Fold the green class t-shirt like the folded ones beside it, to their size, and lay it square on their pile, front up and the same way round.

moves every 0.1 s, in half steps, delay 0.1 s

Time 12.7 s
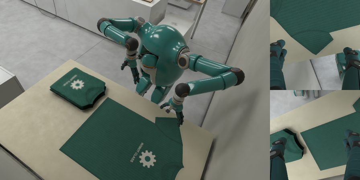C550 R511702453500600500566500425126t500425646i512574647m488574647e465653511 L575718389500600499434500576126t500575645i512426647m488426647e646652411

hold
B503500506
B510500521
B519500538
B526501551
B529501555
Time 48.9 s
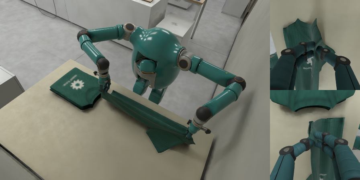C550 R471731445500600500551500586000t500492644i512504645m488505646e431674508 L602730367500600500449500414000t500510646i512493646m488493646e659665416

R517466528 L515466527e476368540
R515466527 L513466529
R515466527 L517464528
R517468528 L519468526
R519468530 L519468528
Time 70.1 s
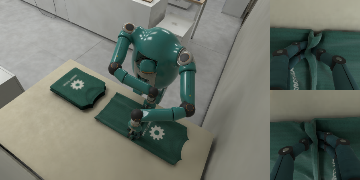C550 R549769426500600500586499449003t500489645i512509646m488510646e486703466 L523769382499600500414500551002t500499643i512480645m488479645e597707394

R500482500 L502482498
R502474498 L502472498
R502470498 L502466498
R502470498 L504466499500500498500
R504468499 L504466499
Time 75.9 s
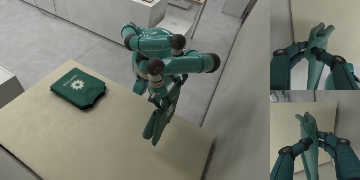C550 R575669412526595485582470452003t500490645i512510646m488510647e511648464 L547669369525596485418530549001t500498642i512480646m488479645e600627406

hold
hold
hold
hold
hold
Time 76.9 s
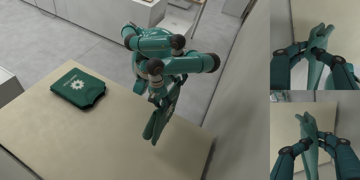C550 R575669411526595485582470451003t500490645i512510646m488510647e511648464 L547669369526595485418530549001t500498642i512480646m488479645e600627406

B500498500
B500495500
B501492500
B502489500
B502486500
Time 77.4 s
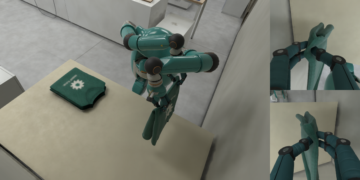C550 R572669413526595485582470451003t500490645i512510646m488510647e508648466 L544669371525596485418530549001t500498642i512480646m488479645e597627407

B502483500
B502481500
B502479500
B503476500
B504473500
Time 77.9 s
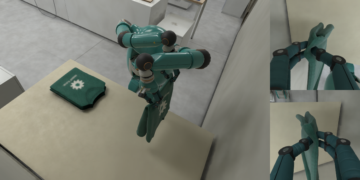C550 R563669419526595485582470451003t500490645i512510646m488510647e498648471 L535669376525596485418530549001t500498642i512480646m488479645e587627413

B504471499
B503470499
B504468500
B504467500
B504465500
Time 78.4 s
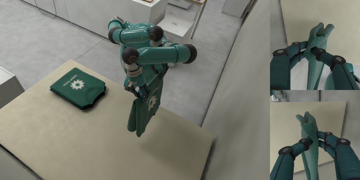C550 R548669427526595485582470451003t500490645i512510646m488510647e483648480 L519669385525596485418530549001t500498642i512480646m488479645e572627421

B504463500
B505462500
B505462500
B505462500
B505461500
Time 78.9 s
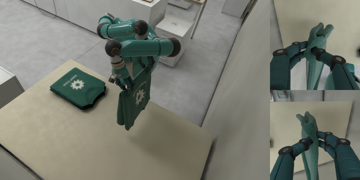C550 R531669436526595485582470451003t500490645i512510646m488510647e469648488 L503669394525595485418530549001t500498642i512480646m488479645e558627429

B505461500
B505461500
B505461500
B504462500
B504463500
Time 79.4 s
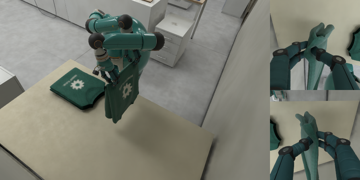C550 R512669447526595485582470451003t500490645i512510646m488510647e450648499 L484669405526595485418530549001t500498642i512480646m488479645e539627440

B505463500
B505464500
B504466499
B504468499
B504469500
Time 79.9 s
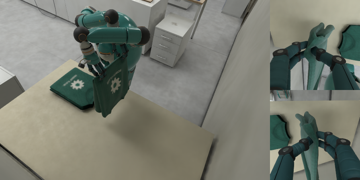C550 R493669458526595485582470451003t500490645i512510646m488510647e429648510 L465669415526595485418530549001t500498642i512480646m488479645e518627452

B503471500
B503473500
B503475500
B503478500
B503481500
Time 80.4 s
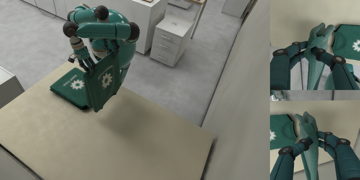C550 R482669464526595485582470451003t500490645i512510646m488510647e419648516 L453669422526595485418530549001t500498642i512480646m488479645e508627458

B502483500
B501485500
B501488500
B501491500
L500500498 B501494500
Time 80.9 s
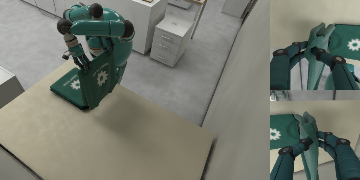C550 R474669469526595484582470451003t500490645i512510646m488510647e410648521 L446669427526595485418530549001t500498642i512480646m488479645e499627463

hold
hold
hold
hold
hold
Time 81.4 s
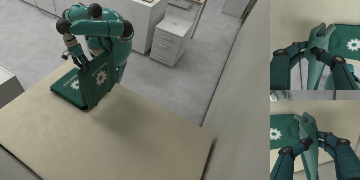C550 R474669469526595485582470451003t500490645i512510646m488510647e410648522 L446669427525595485418530549001t500498642i512480646m488479645e499627463

hold
hold
hold
hold
hold
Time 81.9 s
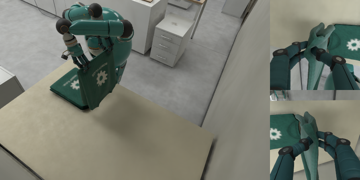C550 R474669469526595485582470451003t500490645i512510646m488510647e410648522 L445669427525595485418530549001t500498642i512480646m488479645e498627463

hold
hold
hold
hold
hold
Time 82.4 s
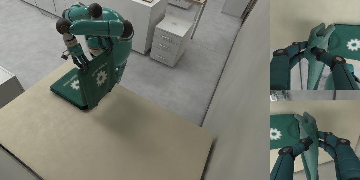C550 R474669469526595485582470451003t500490645i512510646m488510647e410648522 L445669427525595485418530549001t500498642i512480646m488479645e498627463

hold
hold
hold
hold
hold
hold
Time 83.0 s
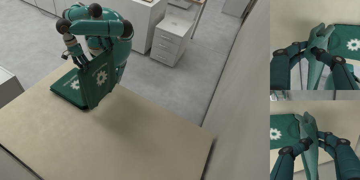C550 R474669469526595485582470451003t500490645i512510646m488510647e410648522 L445669427525595485418530549001t500498642i512480646m488479645e498627463

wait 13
L500500500
R498506502 L498506502
R497514504 L498514502e500496502
R493522505 L493522503e499492506
R491528506 L491528506e498496502
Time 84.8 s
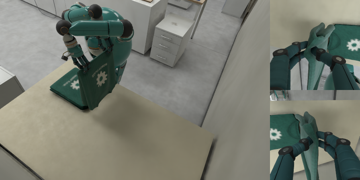C550 R473672469526595484582470451003t500490645i512510646m488510647e407650521 L445672427525595485418530549001t500498642i512480646m488479645e498626463

R486536509 L486538509e494504497
R482542511502500500500 L481542513
R477538512 L477536514
R475534515 L475532515
R470530519 L470528517
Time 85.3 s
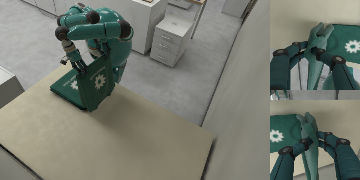C550 R468682473526595484582470451003t500490645i512510646m488510647e398659519 L439682430526595485418530549001t500498642i512480646m488479645e495628462

R466528520 L466528520
R463526521 L463526521
R461524523 L463524523
R463522523 L463522523
R463522521502500500500 L463522523
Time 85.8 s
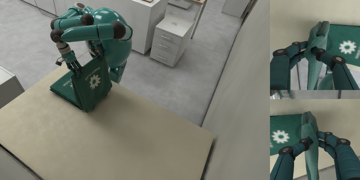C550 R458689479526595484582470451003t500490645i512510646m488510647e385667520 L429689436526595485418530549001t500498642i512480646m488479645e487630462

R463522521e457506512 L463520521502500502500
R463520521502498502500e454494515 L464520519
R465518522e458500514 L465518522
R465520522504500501500 L465520522
R468514518 L470514519502500502500
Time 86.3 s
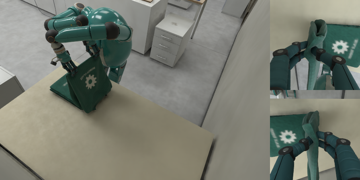C550 R448694485525596485582471451003t500489645i512510646m488510647e373669523 L420695442525596485418529549001t500498642i512480646m488479645e478632463

R475512515 L475512515
R482508511500500502500 L482508511
R489506506 L488506508
R495502503 L495502503
hold
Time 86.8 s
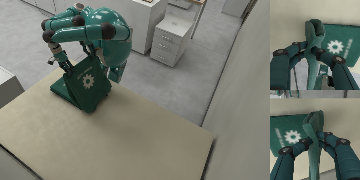C550 R444697487524596485582472451003t500489645i512510646m488510647e369671525 L415697445524596486418528549001t500498642i512480646m488479645e475633463

hold
hold
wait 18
R495504503 L495504503
R491508506 L491508506
R484514509502500500500 L484514509
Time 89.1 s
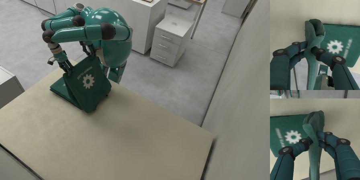C550 R443697488524596485583472451003t500489645i512510646m488510647e368672526 L414698445524596486418528549001t500498642i512480646m488479645e474633463

R477520514 L479520512500500502500e480502506
R472526517 L472526517
R469530521500500502500 L468528520
R468534520502500502500 L468534520502500502500
R468532520 L468532520
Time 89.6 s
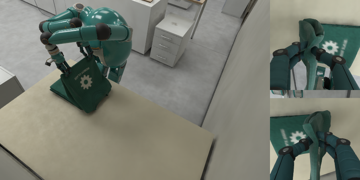C550 R435705493523596486583473451003t500489645i512509646m488510647e361678530 L407705450523596486417526549001t500498642i512480646m488479645e467636465

R469532521 L469532521
R469534521502500502500 L469532521
R468534520 L468534520502500502500
R468534518 L470534519
R470534519502498500500 L470534519
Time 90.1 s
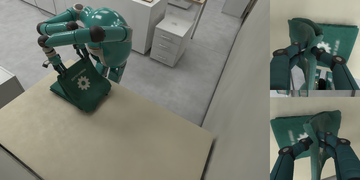C550 R427714498522597487583475450003t500489645i512509646m488510647e352685537 L398714455522597487417525550001t500498642i512480646m488479645e458642467

R470534519 L470534519500500502500
R470534519502500502500 L470534519502500502500
R470534519 L470534517
R470534517502500502500 L470536517502500502500
R470534517 L470536517
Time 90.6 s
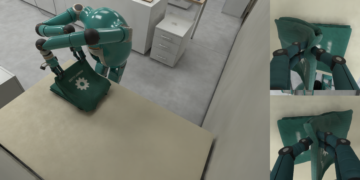C550 R418724503520597488584476450003t500489645i512509646m488510647e345691544 L390724460520597488416524550001t500498643i512480646m488479645e450649469

R472534517502500502500 L472534517500500502500
R472536517 L472536517502500502500
R472536517502500502500 L472534517501500504500
R473536515 L474536517
R473536515502500502500 L472536517
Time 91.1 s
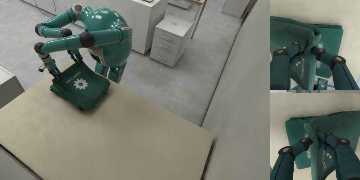C550 R411734508519598489584479450003t500489645i512509646m488510647e340697553 L382734465518598489416522550001t500498643i512480646m488479645e443656472

R472536517 L473536515502500502500
R472538517502500502500 L475538515
R475538515 L475536515501500504500
R475538515502500502500 L475538515
R475538515 L475538515
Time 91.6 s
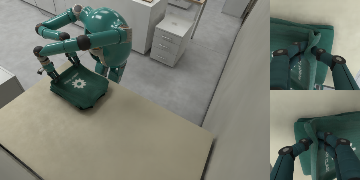C550 R404743512517598490584480450003t500489645i512509646m488510647e337701560 L376743469516598490416519550001t500498643i512480646m488479645e438663476

R477534512 L477534514502502502500
R482528511502500502500 L482528511
R486518508 L489520506
R493512505 L493514505
R498506502
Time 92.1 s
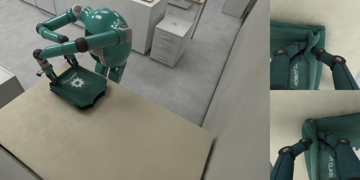C550 R399751515515598491585482450003t500489645i512509646m488510646e334705567 L371751472515598490416518551001t500499643i512480646m488479645e433671481

L498502502
hold
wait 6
R496500501t500530481i500476487m500475487 L498500502t500476483i500523491
R493502503t500516491i500490494m500489494 L496500501502498502500t500492493i500512495m500510496
R491502504t500488500i500515500m500514500 L495500503t500522503i500492501m500492501
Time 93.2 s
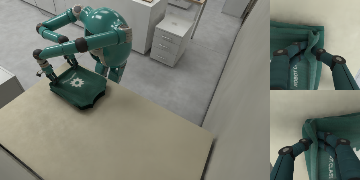C550 R399751515515598491585482450003t500489645i512510646m488510646e334705568 L370751472515598490416518551002t500499643i512480646m488479645e433672481

R491500504500500502500t500470501i500528501m500528501 L497500504t500539503i500480501m500481502
R493498505t500466500i500532500m500532500 L497500504t500539503i500476501m500477502
R495498503t500476500i500523500 L496500501502500500500t500528500m500484501
R495500503t500491499i500510499m500510499 L496500501502500502500t500512499i500492500m500494500
R495500503502500500500t500499500i500502500 L498500502i500498500
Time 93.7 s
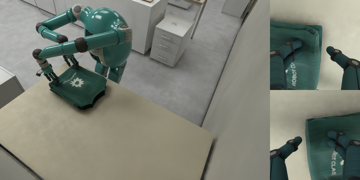C550 R397751516514599491585483450066t500457645i512541646m488541646e333704570 L369751473514599492415516550064t500540646i512459646m488459647e432672482

R493500503502500502500 L498498502
R493498503m500499500 L498498502502500502500i500501500
R493498503 L498498502
R493496503502500502500 L498496500
R495496505 L498496502502500500500
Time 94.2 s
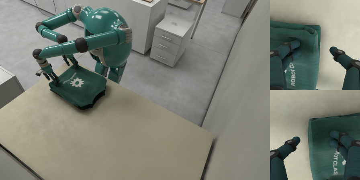C550 R395750517513599492585484450067t500457645i512541647m488541646e332703570 L369751473513599493415515550066t500542645i512459647m488459647e433672481

R495496503 L496496501502500502500
R495496503502500502500 L498496502
R498494502 L500494502500500502500
R500490500502500502500 L500490500502500502500
R500488500 L500488498502500502500
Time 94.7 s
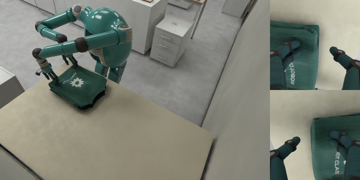C550 R394749518511599493585487449066t500457645i512541647m488541646e332702570 L368749474511599493415513550066t500542645i512459647m488459647e433671481

R500484498502500502500 L502482498502500502500e505480493
R502478498501500504500 L502476498502500502500e509474494
R504470499 L502472498502500502500
R504468499502500502500 L505468497503500505500
R505466497504500503500 L507466497
